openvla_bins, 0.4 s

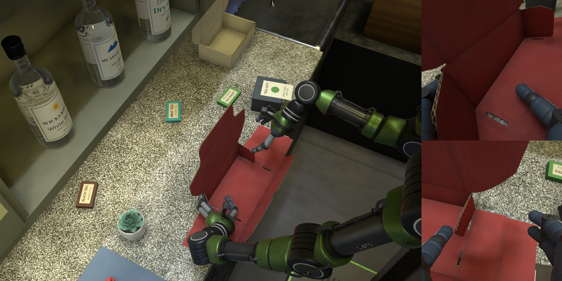R 164 -20 1468, -54 30 79, 23 -85 48, 102, tips 0 -62 145, 12 57 147, -12 57 147. L 17 187 1411, -12 -57 81, 94 19 27, 65, tips 0 42 145, 12 -41 147, -12 -40 146. Base. Camera 1287, 0 -58 -82

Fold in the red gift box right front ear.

199 144 129 125 127 110 199 128 128 128 128 128 128 128 128 128 128 128 128 128 128 128 142 128 128 128 128 128 128 128 128 128 128 128 128
